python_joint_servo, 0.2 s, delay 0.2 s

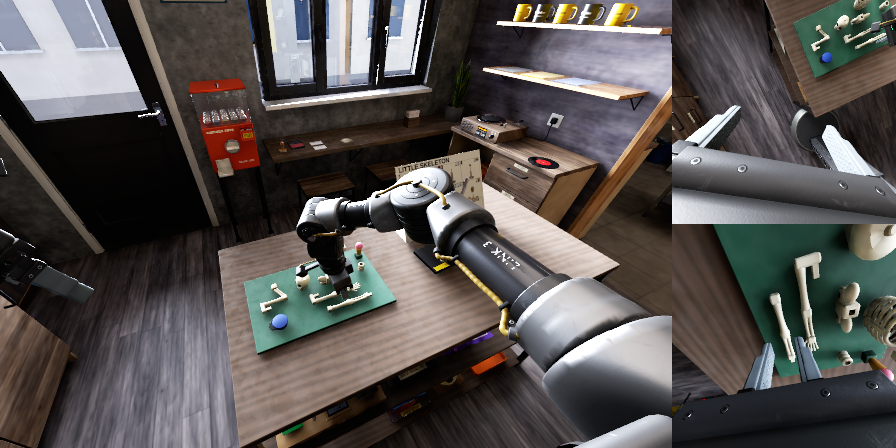R joints 86 5 -118 65 -73 0 55, 592 -165 92, 3 -22 -97, 99 12 1, 29. L joints 144 49 -122 125 -68 24 136, 457 300 441, 23 -13 -96, -50 -86 0, 110. Torso joints 864. Base. Camera 134 -20 731, 75 -20 -63, -26 -97 0
right.servo_j([1.508, 0.089, -2.056, 1.141, -1.279, 0.006, 0.967])
right.gripper.move(0.029)
left.servo_j([2.519, 0.847, -2.121, 2.190, -1.180, 0.416, 2.377])
left.gripper.move(0.110)
torso.move(0.864)
base.move(0.000, 0.000, 0.000)

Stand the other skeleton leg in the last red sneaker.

right.servo_j([1.479, 0.034, -2.089, 1.081, -1.252, 0.021, 0.964])
left.servo_j([2.519, 0.851, -2.122, 2.190, -1.180, 0.414, 2.373])
